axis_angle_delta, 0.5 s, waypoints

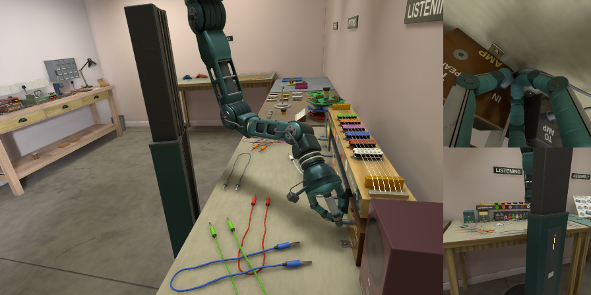R 378 -402 47, 35 -15 -92, 11 99 -12, 5, tips 0 -18 153, 6 4 148, -7 4 150. Base. Camera 121 -963 505, -4 92 -38, 100 0 -10

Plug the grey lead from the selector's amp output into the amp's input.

position: 0.8 -0.3 -0.1; rotation: -0.21 -0.95 0.25 0.9; gripper: 1.3; thumb: 0.0 2.5 -1.4; index: -2.0 -1.2 -1.6; middle: 2.4 -1.3 -2.0
base: 0.0 0.0 0.0
